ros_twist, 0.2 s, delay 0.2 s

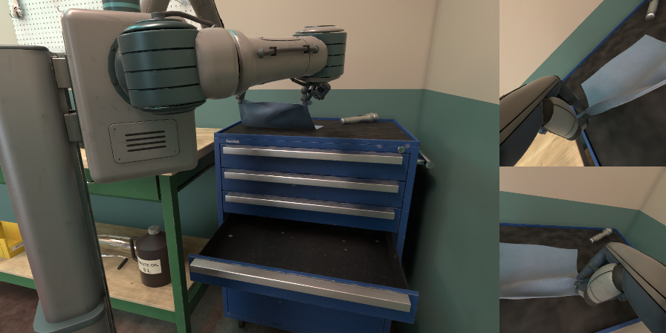R 634 237 506, -9 43 -90, 97 23 2, 0, tips 16 43 121, 18 57 121, 7 33 70, -8 29 64, -17 31 56. L 481 442 505, 4 1 -100, -78 -62 -3, 0, tips 15 -44 119, 17 -58 121, 7 -32 70, -8 -29 64, -17 -31 56. Camera -15 -597 606, 43 85 -30, 89 -46 -2

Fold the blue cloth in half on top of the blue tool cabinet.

right_twist: {linear: {x: -0.050, y: 0.009, z: 0.230}, angular: {x: 0.08, y: -0.24, z: -0.48}}
right_gripper: {position: 0.000}
right_thumb: {thumb_x: 0.000, thumb_y: 0.000, thumb_z: 0.000}
right_index: {index_x: 0.000, index_y: 0.000, index_z: 0.000}
right_middle: {middle_x: 0.000, middle_y: 0.000, middle_z: 0.000}
right_ring: {ring_x: 0.000, ring_y: 0.000, ring_z: 0.000}
right_little: {little_x: 0.000, little_y: 0.000, little_z: 0.000}
left_twist: {linear: {x: 0.028, y: 0.052, z: 0.229}, angular: {x: 0.16, y: -0.19, z: -0.36}}
left_gripper: {position: 0.000}
left_thumb: {thumb_x: 0.000, thumb_y: 0.000, thumb_z: 0.000}
left_index: {index_x: 0.000, index_y: 0.000, index_z: 0.000}
left_middle: {middle_x: 0.000, middle_y: 0.000, middle_z: 0.000}
left_ring: {ring_x: 0.000, ring_y: 0.000, ring_z: 0.000}
left_little: {little_x: 0.000, little_y: 0.000, little_z: 0.000}
